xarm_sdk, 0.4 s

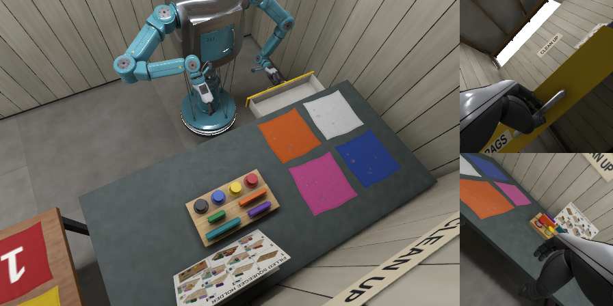R 450 -216 973, 0 0 -100, 100 0 0, 64, tips 15 8 125, 21 87 125, 4 87 125. L 335 337 710, 82 1 -57, -57 -1 -82, 0, tips 16 -39 123, 26 -53 124, 5 -54 124. Base. Camera 1116 -522 2016, -34 24 -91, 48 88 6
right.set_servo_cartesian([450.2, -216.3, 973.3, -180.0, -0.2, 89.9])
right.set_gripper_position(564)
right.move_thumb(14.9, 7.8, 124.7)
right.move_index(20.8, 86.5, 125.5)
right.move_middle(4.2, 86.6, 125.4)
left.set_servo_cartesian([335.0, 337.3, 710.0, -124.7, -0.2, -89.3])
left.set_gripper_position(0)
left.move_thumb(15.9, -39.1, 123.1)
left.move_index(26.0, -53.3, 124.3)
left.move_middle(4.6, -54.2, 124.2)
base.move(0.0, 0.0, 0.0)

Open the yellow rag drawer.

right.set_servo_cartesian([449.3, -216.7, 973.7, -180.0, -0.3, 89.9])
right.set_gripper_position(568)
right.move_thumb(15.1, 7.6, 124.7)
right.move_index(20.8, 86.8, 125.5)
right.move_middle(4.2, 86.6, 124.9)
left.set_servo_cartesian([320.9, 335.9, 713.0, -124.5, -0.2, -89.6])
left.move_thumb(18.4, -64.6, 111.1)
left.move_index(19.6, -37.1, 116.2)
left.move_middle(4.9, -46.5, 120.4)
